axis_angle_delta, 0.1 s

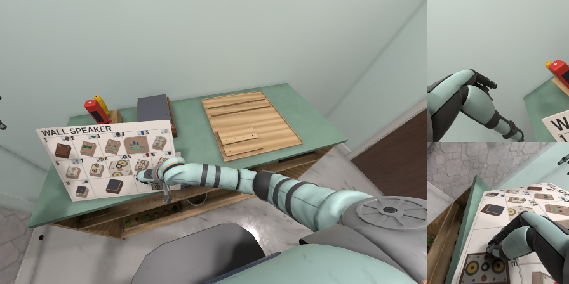R 414 140 62, 20 19 -96, 40 88 26, 0, tips 13 31 104, 16 40 105, 6 36 58. L 591 436 347, 38 7 -92, -91 -17 -39, 59, tips 12 10 103, 13 -85 105, 5 -36 63. Base. Head -17 47. Camera 116 -21 634, 58 -20 -79, -29 -96 3

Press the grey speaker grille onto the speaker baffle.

right position: 1.3 -0.4 -0.1; rotation: 0.34 -0.92 -0.22 0.1; thumb: 0.0 0.4 -0.1; index: 0.0 0.1 0.0; middle: 0.0 0.0 0.0
left position: 0.0 0.0 0.0; gripper: 5.9; thumb: 0.0 0.1 -0.1; index: 0.0 -0.3 -0.1; middle: 0.0 0.0 0.0
base: 0.0 0.0 0.0
